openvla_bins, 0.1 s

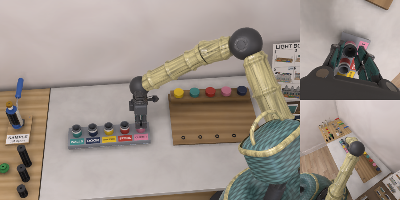R -43 97 1861, 0 67 75, 8 74 -66, 39. Base. Camera 1551, 0 -66 -75

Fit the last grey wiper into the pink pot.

128 128 128 128 128 128 83 128 128 128
